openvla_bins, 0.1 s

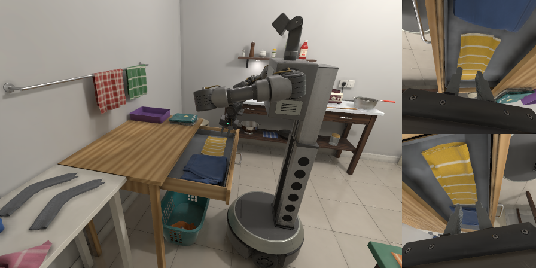R 227 -90 1474, -38 93 0, 93 37 -6, 28. L 156 -10 1271, -15 64 75, -94 -32 9, 28. Base. Camera 714, 2 -91 -42

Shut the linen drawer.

128 128 129 127 129 129 65 128 128 128 128 128 128 66 128 128 128
